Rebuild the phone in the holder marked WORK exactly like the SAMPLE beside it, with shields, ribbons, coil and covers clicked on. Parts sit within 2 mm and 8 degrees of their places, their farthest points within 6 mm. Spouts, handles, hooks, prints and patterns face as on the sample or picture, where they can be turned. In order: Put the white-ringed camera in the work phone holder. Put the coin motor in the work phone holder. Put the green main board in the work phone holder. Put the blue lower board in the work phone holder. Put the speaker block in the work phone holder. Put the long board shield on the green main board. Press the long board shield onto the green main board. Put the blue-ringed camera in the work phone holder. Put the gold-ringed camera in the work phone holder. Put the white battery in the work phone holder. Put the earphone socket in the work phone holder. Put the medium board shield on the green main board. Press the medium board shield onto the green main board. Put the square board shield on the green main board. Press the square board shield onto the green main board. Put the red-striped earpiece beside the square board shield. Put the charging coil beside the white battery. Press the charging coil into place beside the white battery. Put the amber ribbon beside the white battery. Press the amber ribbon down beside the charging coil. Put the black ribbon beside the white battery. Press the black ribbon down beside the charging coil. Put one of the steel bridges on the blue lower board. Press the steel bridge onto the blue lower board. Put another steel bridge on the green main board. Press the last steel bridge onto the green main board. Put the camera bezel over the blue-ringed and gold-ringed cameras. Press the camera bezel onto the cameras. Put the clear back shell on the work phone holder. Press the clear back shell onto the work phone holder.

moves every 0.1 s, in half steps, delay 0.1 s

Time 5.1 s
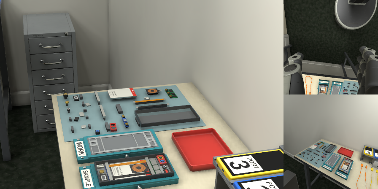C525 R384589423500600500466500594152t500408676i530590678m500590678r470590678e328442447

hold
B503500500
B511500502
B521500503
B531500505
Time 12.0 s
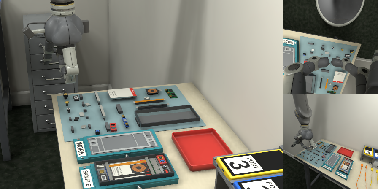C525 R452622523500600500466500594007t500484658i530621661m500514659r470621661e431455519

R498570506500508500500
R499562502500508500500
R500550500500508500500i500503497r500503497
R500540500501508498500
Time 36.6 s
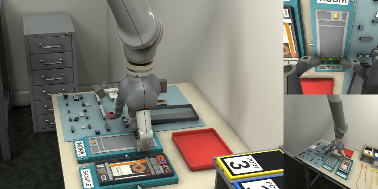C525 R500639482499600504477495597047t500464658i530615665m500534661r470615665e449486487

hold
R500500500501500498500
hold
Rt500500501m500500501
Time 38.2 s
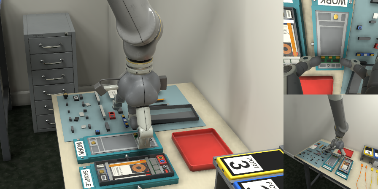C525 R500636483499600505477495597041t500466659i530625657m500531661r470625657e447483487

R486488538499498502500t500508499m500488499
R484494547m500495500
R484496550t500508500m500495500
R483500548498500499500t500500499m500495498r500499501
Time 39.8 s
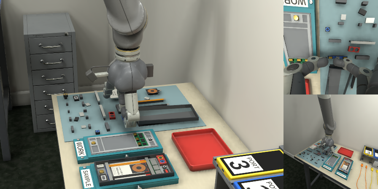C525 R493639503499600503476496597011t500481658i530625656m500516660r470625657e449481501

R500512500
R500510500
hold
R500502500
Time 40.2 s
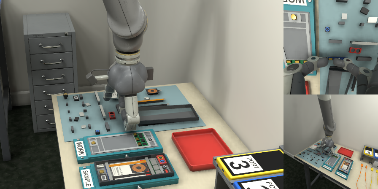C525 R493641503499600503476496597011t500481658i530625656m500516660r470625657e450483501

hold
hold
R500500500
Rt500503500m500499500
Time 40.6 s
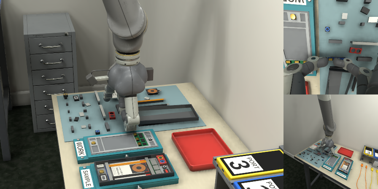C525 R493641503499600503476496597011t500481658i530625656m500516660r470625657e450483501

Rt500506500m500495500
hold
Rt500505500m500495500
Rt500500499i500499501m500498499
Rt500501498i500495505m500497497r500497503
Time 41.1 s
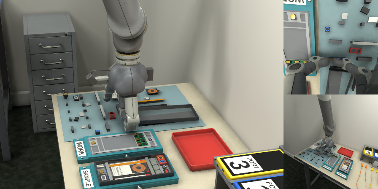C525 R493641503499600503476496597005t500485659i530625656m500513661r470625657e450483501

Ri500493506r500494505
R500490500t500502499i500493506m500496498r500494505
R500476497i500495504r500495504
R491468479i500495503r500494504
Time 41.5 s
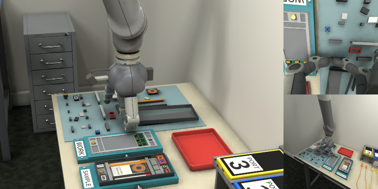C525 R493639503499600503476496597005t500485658i530618663m500513660r470619662e449481501

R479470456498500499500e483468483
R470478430i500496503r500494504
R462488415497500500500i500496503
R461498410
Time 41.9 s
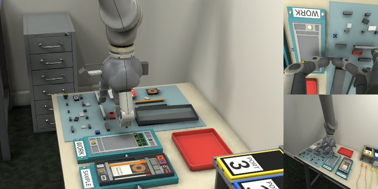C525 R488634492500600502476498597005t500485658i530613666m500513660r470613666e445475493

R465504418
R470508433497500500500
R476514448
R484518466
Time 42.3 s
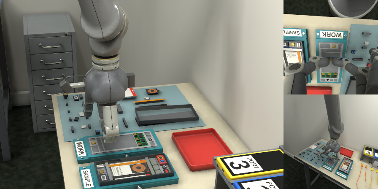C525 R481635475500600501475499597005t500485658i530611668m500513660r470611667e442475483

R493520484
R498514496498500499500
R500506500
hold
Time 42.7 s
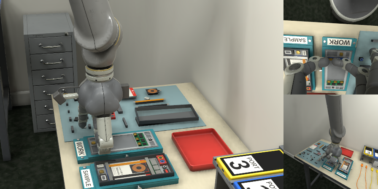C525 R479638472500600500475500597005t500485658i530610668m500513660r470611667e443478481

hold
R501504498
R500506500500498500500
R500506500
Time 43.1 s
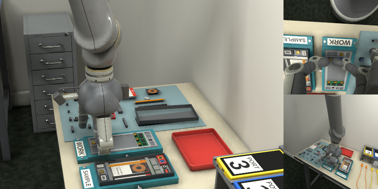C525 R479639472500600500475500597005t500485658i530610668m500513660r470611667e443478481

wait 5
Rt500501499m500498499
Rt500501500m500499500
Rt500498500m500502500
R500500503
hold
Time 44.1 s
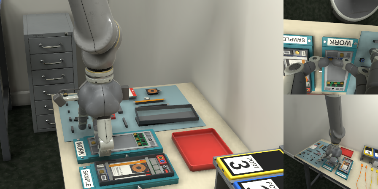C525 R479639472500600500475500597007t500483658i530610668m500513660r470611667e443478481

R500500500
R500498500m500502501
R500490500
R500488500i500503498r500502498
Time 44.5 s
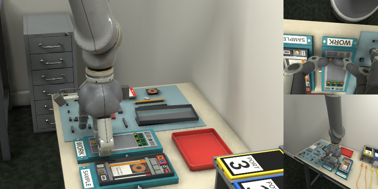C525 R479638472500600500475500597009t500483658i530610668m500515660r470611667e443478481

Ri500508494r500508495
Ri500511492r500510493
Ri500510492r500509493
hold
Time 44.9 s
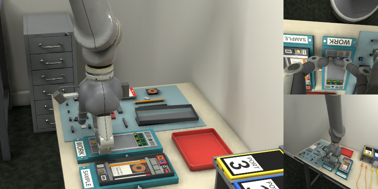C525 R479638472500600500475500597009t500483658i530621660m500515660r470620661e443477481

R497494503t500492500i500503497m500508500r500505496
R496484507t500491500i500502498m500509500
R493478520
R485480542i500501499
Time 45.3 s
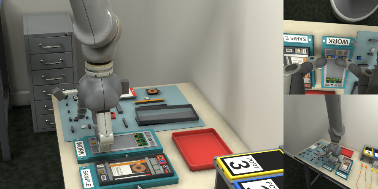C525 R478635474500600500475500597024t500475658i530624657m500523660r470624657e442474483

R479488566499498502500
R473494582
R468498594500498500500
R467498598
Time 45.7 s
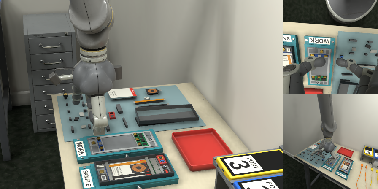C525 R472633494500600500473500596027t500474658i530624657m500524660r470625657e442470495

R466500599
R466500599502498501500
R466500599
R466500599500498500500
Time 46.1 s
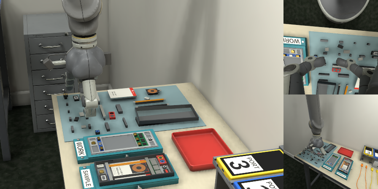C525 R464633516500600500472500596027t500474658i530624657m500524660r470625657e442468512

R466500599500498500500
R468500596500498500500
R469504589
R473508579500498500500
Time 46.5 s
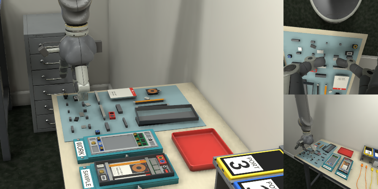C525 R457634536500600499471501596027t500474658i530624657m500524660r470625657e439467531

R478516563
R484526544502498501500
R492528525
R498524509
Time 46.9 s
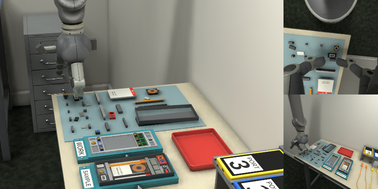C525 R454638545500600500470500596027t500474658i530624657m500524660r470625657e439472540

R499516502
R500508500
hold
hold
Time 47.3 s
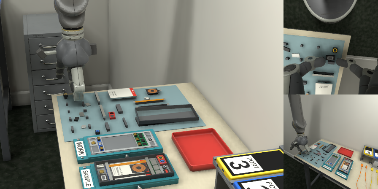C525 R454641545500600500470500595027t500474658i530624657m500524660r470625657e440474540

hold
R500504500
R500510500
R500512500
R500508500
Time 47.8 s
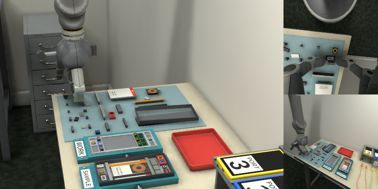C525 R454642545500600500470500595027t500474658i530624657m500524660r470625657e441475540

R498504499
hold
hold
hold
